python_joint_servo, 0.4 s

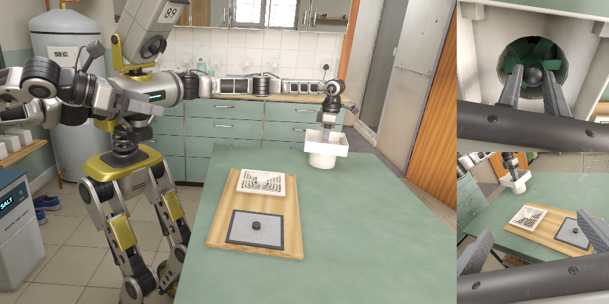R joints 59 94 -33 129 -33 46 -39, 350 -184 1163, 38 87 -31, 92 -40 0, 110. L joints 87 57 -78 54 -97 97 15, 513 497 931, 0 -1 -100, 32 -95 1, 26. Torso joints 358. Base. Camera 897 -595 1334, -57 73 -39, 78 63 4
right.servo_j([1.028, 1.649, -0.579, 2.251, -0.570, 0.796, -0.675])
right.gripper.move(0.110)
left.servo_j([1.523, 0.998, -1.360, 0.946, -1.685, 1.690, 0.266])
left.gripper.move(0.026)
torso.move(0.358)
base.move(0.000, 0.000, 0.000)

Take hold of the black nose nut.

right.servo_j([1.027, 1.646, -0.578, 2.252, -0.575, 0.795, -0.672])
left.servo_j([1.540, 1.001, -1.413, 0.945, -1.654, 1.668, -0.638])
left.gripper.move(0.000)
